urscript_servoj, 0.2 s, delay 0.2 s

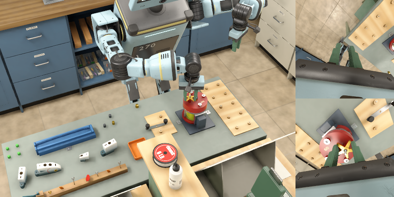R joints 124 11 -87 78 -83 96 -88, 536 -13 155, 0 0 -100, -42 -91 0, 34. L joints 144 71 -92 125 -68 105 -96, 368 328 220, 0 0 -100, 47 -88 0, 23. Torso joints 412. Base. Camera 1630 -660 1424, -65 26 -71, 39 92 -2
servoj([2.1715, 0.1866, -1.5216, 1.3539, -1.4492, 1.6728, -1.5307]) # right
rq_move(176) # right
servoj([2.5134, 1.2425, -1.6040, 2.1830, -1.1885, 1.8276, -1.6678]) # left
rq_move(202) # left
set_torso([0.412])
set_base([0.000, 0.000, 0.0000])

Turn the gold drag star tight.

servoj([2.1817, 0.1999, -1.5357, 1.3753, -1.4305, 1.6670, -0.9144]) # right
rq_move(255) # right
servoj([2.5138, 1.2429, -1.6038, 2.1839, -1.1881, 1.8278, -1.6672]) # left
